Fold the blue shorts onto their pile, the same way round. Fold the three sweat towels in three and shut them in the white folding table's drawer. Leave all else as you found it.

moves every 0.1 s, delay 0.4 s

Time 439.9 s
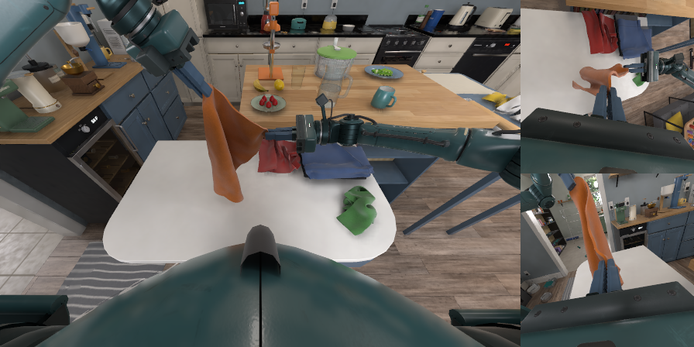C549 R501574352402518511511498599003e605542295 L467543345543586527587469461005e388530294 E500549

R507493499501502487500 L500502501502502501500
R506492499501502488500 L500502501502502501500
R505493499500502488500 L500503501503503500500
R506492499500502487500 L500503502503503500500
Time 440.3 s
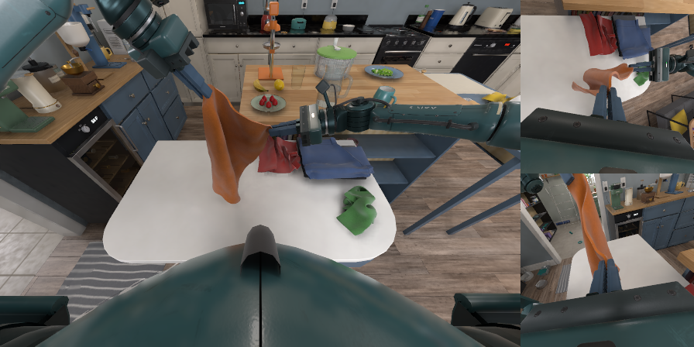C549 R503571352406532514513494599003e606532294 L467544346544585528585470457005e387531293 E500549

R506492500501502487500 L499502502502503500500
R506492500501502488500 L500502502502503501500
R506493499501502488500 L500503502502503501500
R506492499502501488500 L501503501503503501500
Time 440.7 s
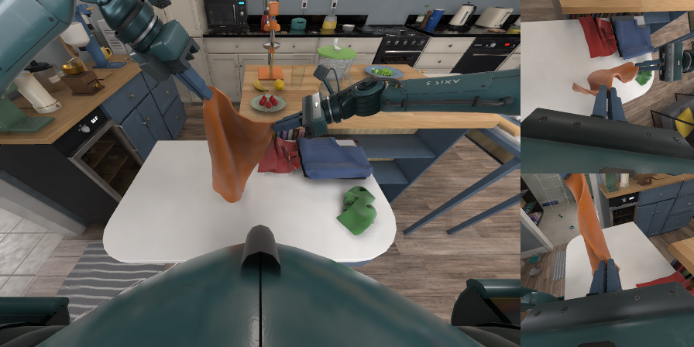C549 R506568351414548517515491599003e604518293 L467545346544585529584473453005e387532293 E500549

R506492500502501489500e489476493 L500503501503502500500
R506492500502502489500e492481493 L500502502503502500500
R506492499502502489500e492483493 L501502502502503500500
R505491499502501489500e491482493 L502503502502503501500
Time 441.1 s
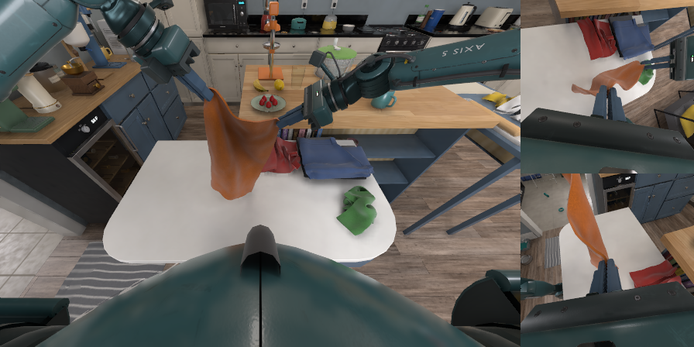C549 R509564351426564521515486598003e598501289 L467546347544584530582476448005e387533293 E500549

R505492499502501490500e491484494 L501503502502503501500
R505492499502502490500e491485494 L501503502503503500500
R505492499502502490500e491486494 L501504502503503500500
R505491499502501489500e491488494 L501503501502503501500
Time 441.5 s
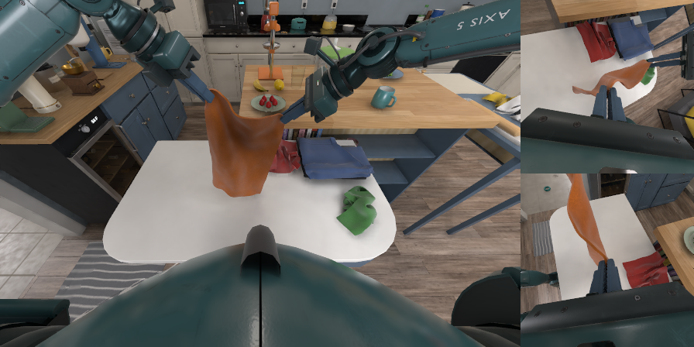C549 R512561351437574524515481597003e594494287 L468547348545583532580478444005e386534293 E500549

R505491500502501489500e491489495 L502503502502503501500
R505491500502502490500e492490495 L502503502503503500500
R504491499503502490500e492491496 L502503502503503500500
R504492499502501490500e493492497 L502503502502502501500
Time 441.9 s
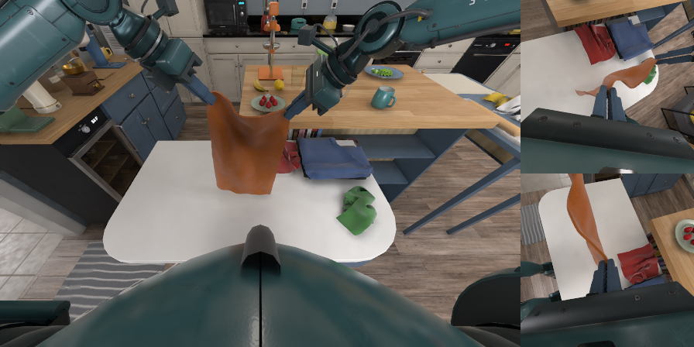C549 R514558351447580528514476596003e592489285 L468549349546583533578480441005e386535292 E500549

R504492499502501491500e493493498 L502503502502502501500
R503494500502501492500e494494498 L502503501502502500500
R502496499501501494500e496497499 L501502501
R501497500501501496500e498499500 L501501501501501500500
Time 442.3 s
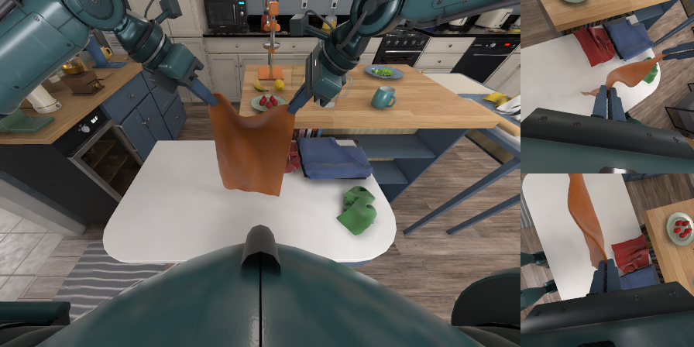C549 R516554351461586532512471595003e588485283 L469550349547582534575483437005e386536292 E500549

R501498500
hold
hold
hold
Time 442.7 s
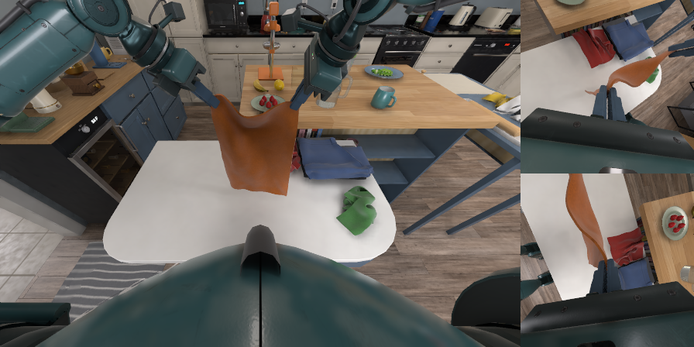C549 R517552350470589534510468594003e586483282 L469551350547581534574485435005e386536293 E500549

hold
hold
hold
hold
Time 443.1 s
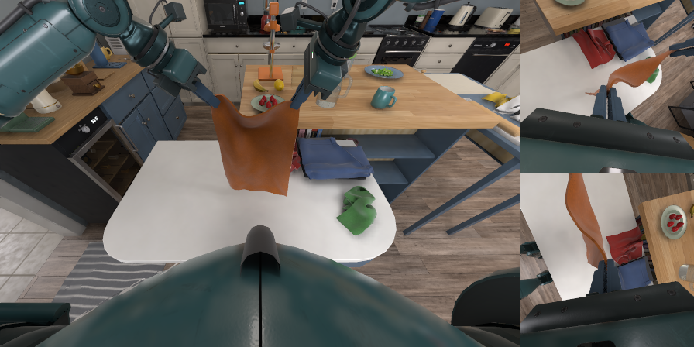C549 R517551350471589534511467594003e586483282 L470551350547581534574485434005e386537293 E500549

hold
hold
hold
hold
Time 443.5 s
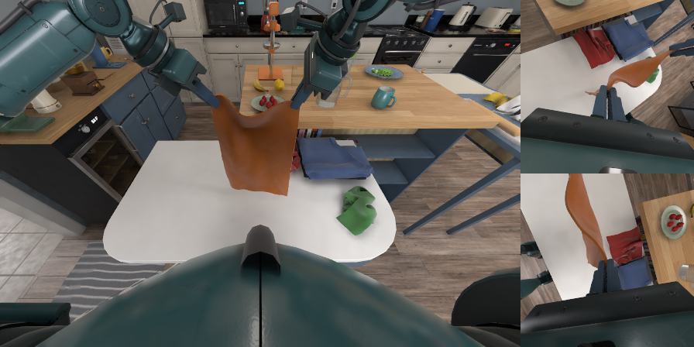C549 R517551350471589534511467594003e586483282 L470551350547581534574485434005e386537293 E500549

hold
hold
hold
R500501503 L499502502
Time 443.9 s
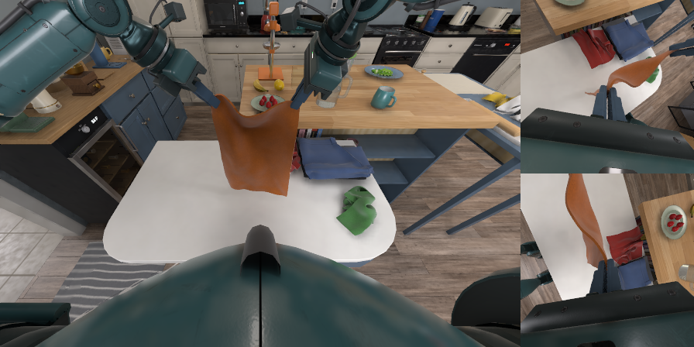C549 R517551350471589534511467594003e586483282 L470551350547581534574485434005e386537293 E500549

R501503506e502507506 L499503506
R501505510500500499500e503511510 L498505510501501501500
R502507513501500499500e504514513 L498506513
R502507515501500499500e503514513 L498507514501501502500
R503507515501500499500e500512511 L498508515502500502500
R503508515501500499500e497509510 L498508516
R502508515501500499500e498510510 L498507516502501501500
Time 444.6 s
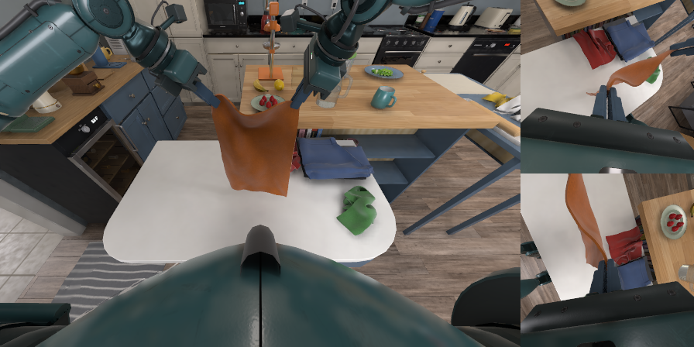C549 R517553353472590534510467594003e587486286 L469553353547581535573486433005e387537293 E500549

R502507516501501499500e499513512 L497507516
R503508516501501498500e498512511 L498508515502500501500
R503507514e496508508 L498507514502500501500
R501506511501500499500 L498505511
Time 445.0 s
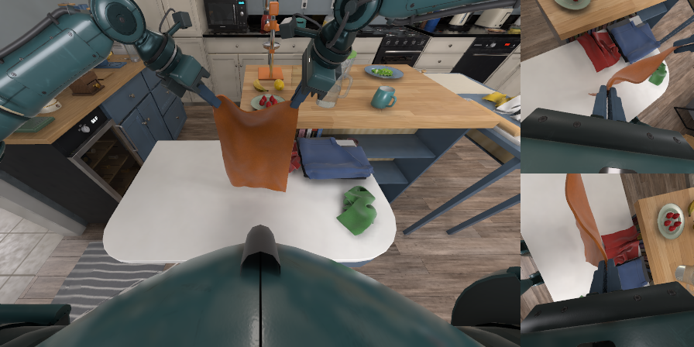C549 R518556359473590535510466594003e586490289 L468556358545582536573489433005e389538295 E500549

R501503508 L498504508501500501500
R501502506 L499503505
R501501503501500500500 L500501503
hold
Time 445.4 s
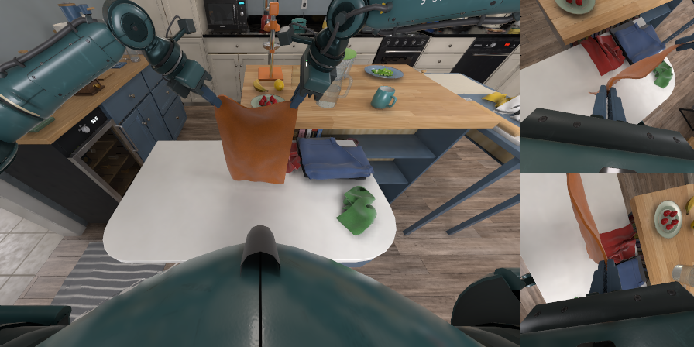C549 R519559366475590537510465593003e585495294 L467559365544582537573492432005e391539297 E500549

hold
R500500500
hold
hold
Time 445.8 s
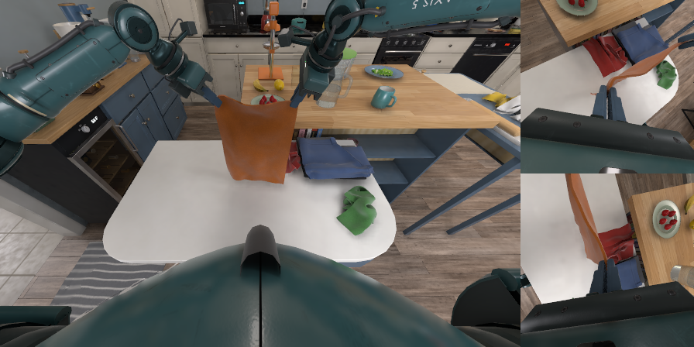C549 R520560368476589537509464593003e584496295 L467560367544582538573493432005e392540297 E500549

hold
hold
L500499500
hold
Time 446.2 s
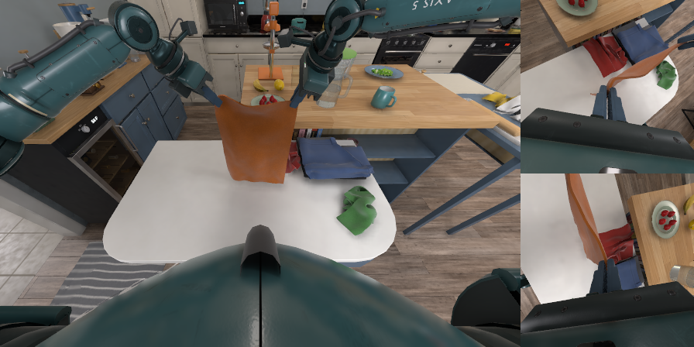C549 R520560368476589538509464593003e584496295 L467560367544582538573493432005e392540297 E500549

hold
hold
hold
hold
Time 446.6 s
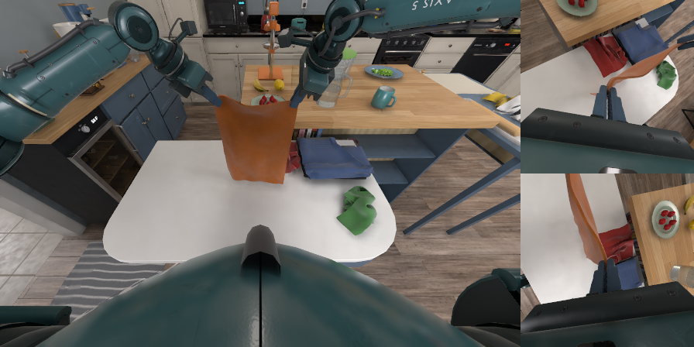C549 R520560368476589538509464593003e584496295 L467560367544582538573493432005e392540297 E500549

hold
hold
hold
hold
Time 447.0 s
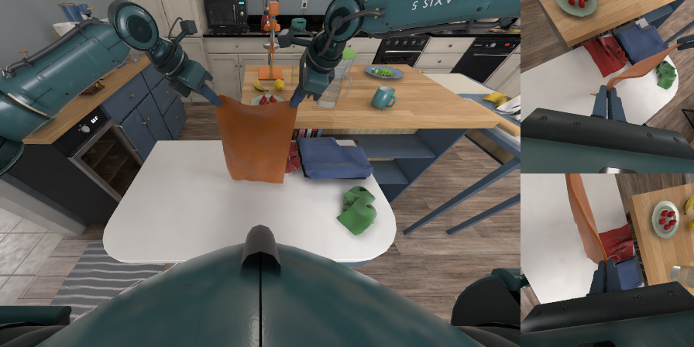C549 R520560368476589538509464593003e584496295 L467560367544582538573493432005e392540297 E500549

hold
hold
hold
hold
hold
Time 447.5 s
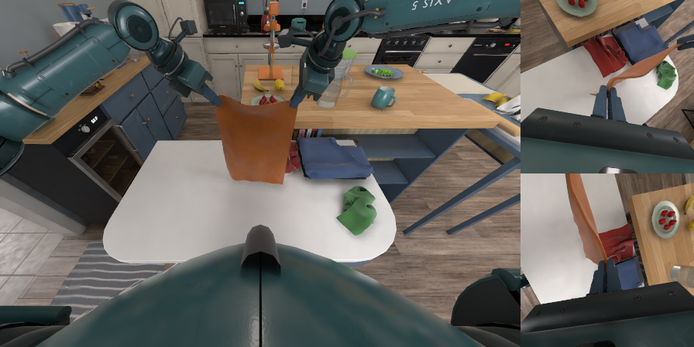C549 R520560368476589538509464593003e584496295 L467560367544582538573493432005e392540297 E500549

R500503495 L499503496499500501500
R500506490499500500500 L499507490e495500496
R501509485499500499500 L500510485498499500500e490500492
R501512481499500499500e508502497 L500512481498498500500e490502491
R500514478e512505497 L499514478498498501500
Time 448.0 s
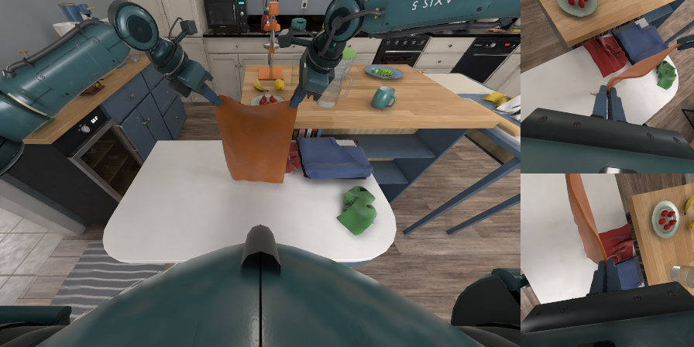C549 R520560368476589538509464593003e585495294 L467560367544582538573493432005e391540297 E500549

R500515477499500500500 L499515476497498501500
R501517476498499499500 L500517476497497500500
R501516477e509504497 L499517477497497500500
R500516477498499499500e511508499 L499517476497498501500
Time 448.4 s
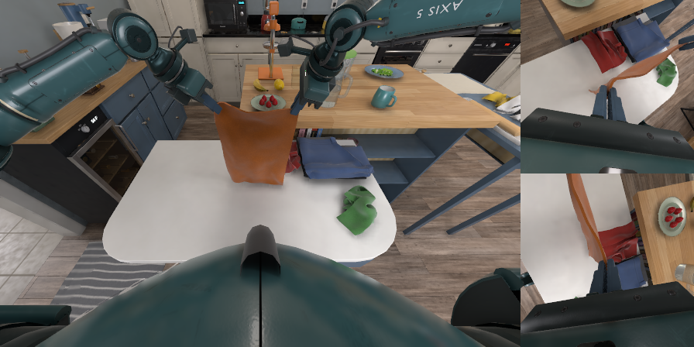C549 R520564361476590536509465593003e588496293 L467564361542583537574491434005e388540294 E500549

R500517476e509507499 L500517476497499501500
R501518476497500500500e506504498 L500518476497500500500
R500518476497500500500e505503498 L500518476497501500500
R500517477497499500500e507508500 L500517477497502500500
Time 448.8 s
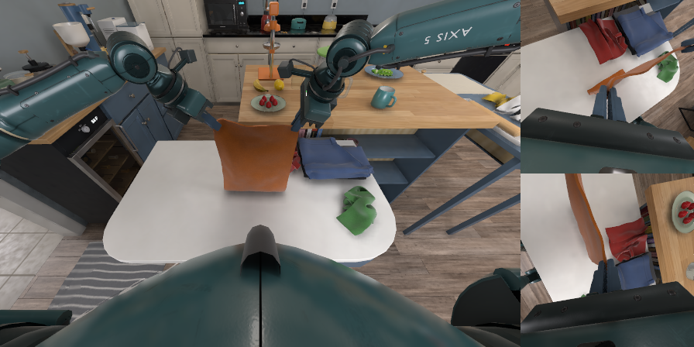C549 R520571352477591535508466594003e591497292 L466570352541584535577489437005e384543291 E500549

R500518477497499500500e509512502 L500518478497502500500
R500518477497499500500e507511502 L500519477497501500500
R500518478497499500500 L500518477497501500500
R500519477496499500500 L500518476497502500500
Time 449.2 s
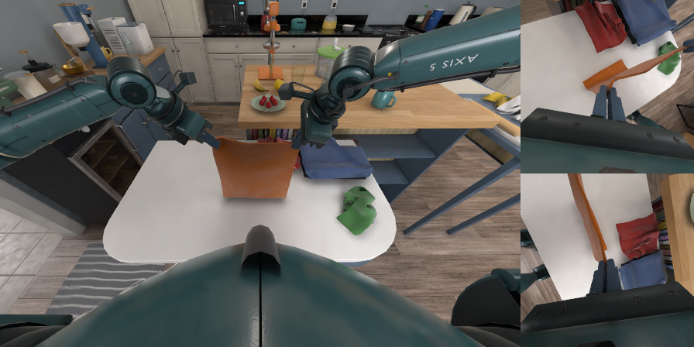C549 R520578342477592532508469595003e594499291 L466577342540586532577487437005e381545286 E500549

R500519477496499500500e505511503 L500518477497502500500
R500518477497499500500e506516504 L500518478497501500500
R500518477497500500500e505515504 L500518477496501500500
R500518477497500500500e503509503 L500518477496501500500
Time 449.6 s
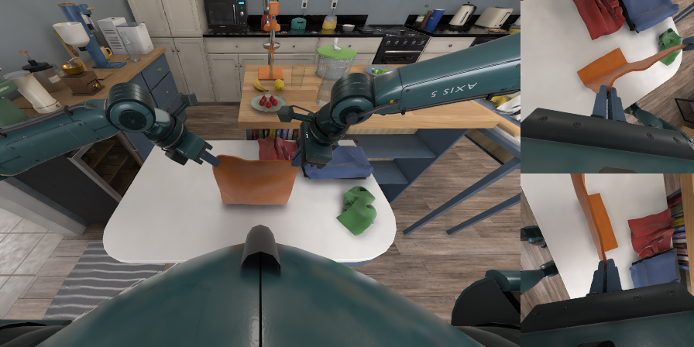C549 R520585333477593528506473596003e596503292 L466585332541587528576485436005e378547282 E500549

R500518477497499500500 L500518477497502500500
R500518477496498500500 L501518477496502500500
R500519477494498500500e502516505 L500519477495502500500
R500519477494499500500e505521505 L500519477494502500500
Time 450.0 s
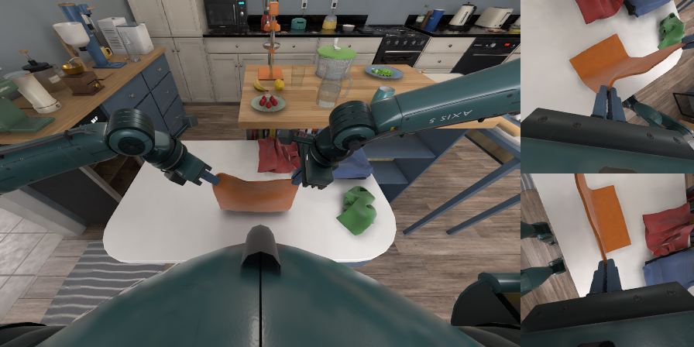C549 R520593323476594523505478597003e598508293 L467593322541588523574482436005e375550278 E500549

R500519477494499500500 L500518477495503500500
R501519477494499500500 L500518477495503500500
R500518477495498500500 L500518477495502500500
R500516479495498500500 L500517480495502500500
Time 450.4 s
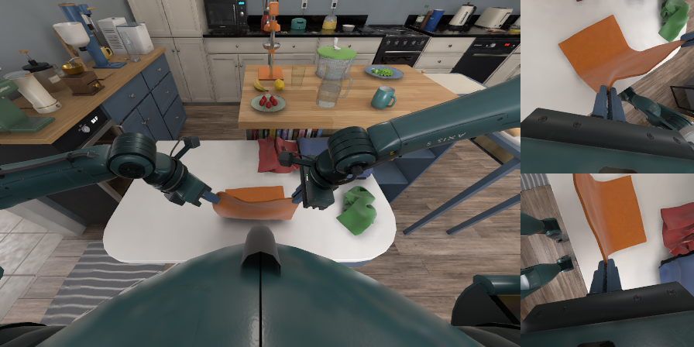C549 R520601313476596517503484599003e599513295 L467600313542589517573478435005e374552275 E500549

R500514483496499500500e501515503 L500514483496502500500
R500510488497500500500e503516501 L500510487497502500500
R500507492498500500500e504514500 L500506491498501500500
R500503496 L500503496
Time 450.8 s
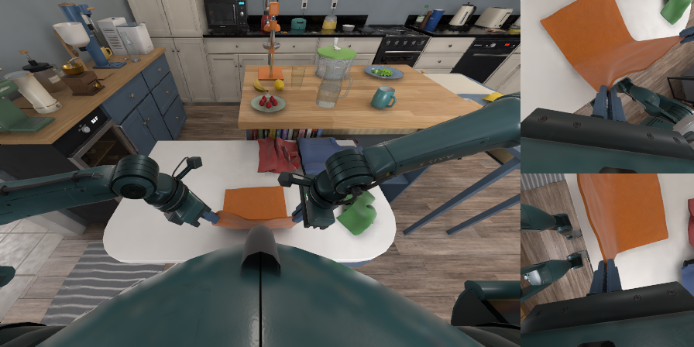C549 R520609303476597508502492600003e600520297 L467608303542590509570473434005e373555272 E500549

hold
hold
R500500500
hold
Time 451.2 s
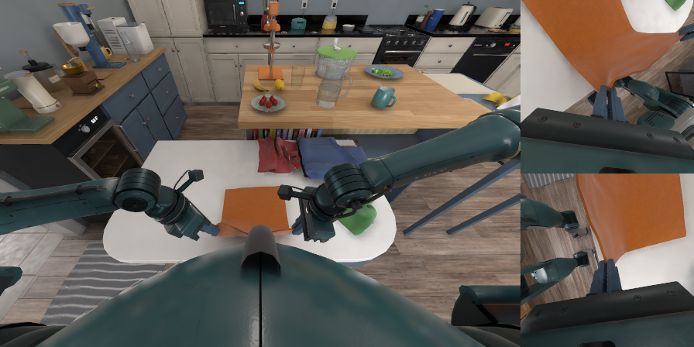C549 R520613298476597504501496600003e600526298 L467612297543590504569470434005e372556270 E500549

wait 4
R500503500499500500500 L500503500499500500500
R500506500498499500500 L500506500498500500500
R500510500497499500500 L500509500497500500500
R500512501497499500500 L500511500496499500500
R500513501496499500500 L500513501495499500500
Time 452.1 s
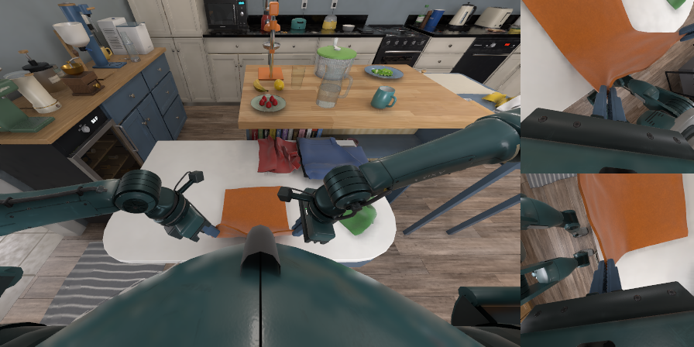C549 R520614298476597503501497600003e601526298 L467613297543590503569470434005e373556270 E500549

R500514501495499500500 L500513502495499500500
R500513503495499500500 L500513503495499500500
R500512505495499500500 L500512504495499500500
R500511507494498500500 L500511506494498500500
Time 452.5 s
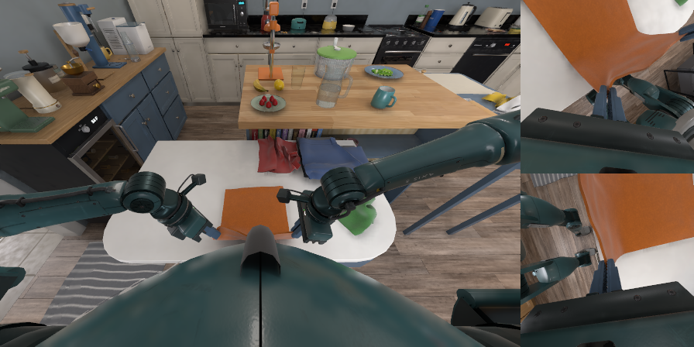C549 R520618298476597499499501600003e600528299 L467617297542591499569467436005e373558271 E500549

R500510508493498500500 L500510507493498501500
R500508509493498500500 L500508509492498501500
R500507510492498500500 L500507510492497501500
R500507511492498500500 L500507511492497501500
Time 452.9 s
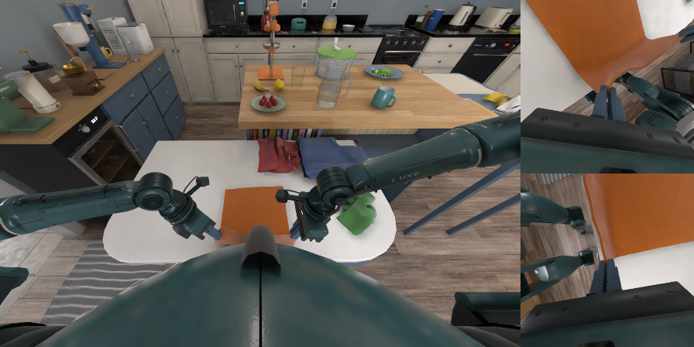C549 R520623299476597491498508600003e598532300 L467622298543590493570462439005e375560273 E500549

R499507512492498500500 L500507511492497501500
R500507511492498500500 L500507512493497501500
R500507511493498500500 L500507511493497501500
R500508511493498500500 L500507511493498500500
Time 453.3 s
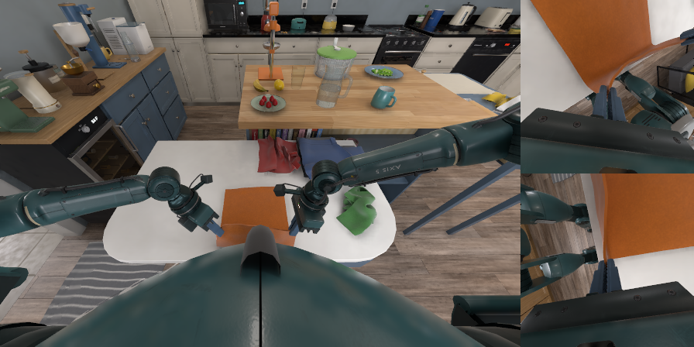C549 R520627303476595480495519598003e596535302 L467626302542590484573457447005e378562276 E500549

R500508511493498500500 L500508511493498500500e509502510
R500508511493499500500 L500509511494498501500
R500508510493499500500 L501508511494499501500
R500508510494498500500 L500508510494499501500
